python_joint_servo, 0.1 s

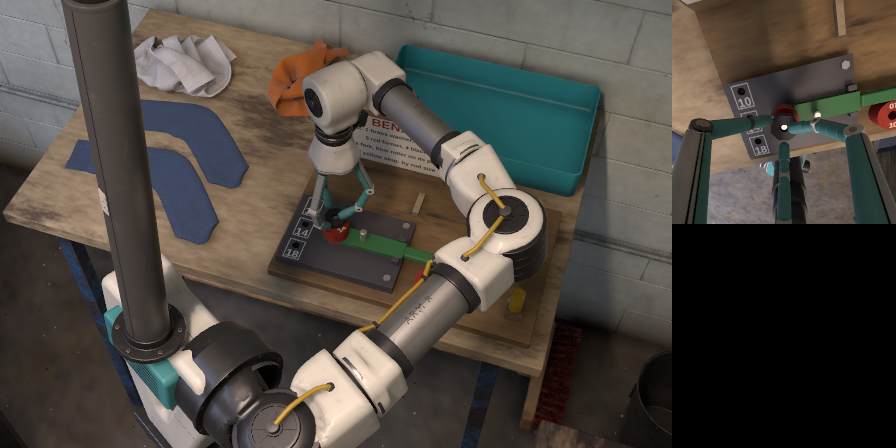R joints 107 5 -95 88 -79 87 6, 445 152 105, -1 -1 -100, -24 -97 1, 29, tips 0 -24 197, 7 9 194, -23 14 199. Torso joints 273. Camera -170 -567 1330, 39 46 -80, 75 -66 -1
arm.servo_j([1.865, 0.084, -1.651, 1.532, -1.374, 1.525, 0.111])
arm.gripper.move(0.029)
arm.move_thumb(0.000, -0.024, 0.197)
arm.move_index(0.007, 0.009, 0.194)
arm.move_middle(-0.023, 0.014, 0.199)
torso.move(0.273)

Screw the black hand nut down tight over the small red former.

arm.servo_j([1.892, 0.148, -1.635, 1.565, -1.378, 1.534, 0.107])
arm.gripper.move(0.040)
arm.move_thumb(0.000, -0.025, 0.198)
arm.move_index(0.023, 0.013, 0.199)
arm.move_middle(-0.025, 0.015, 0.199)
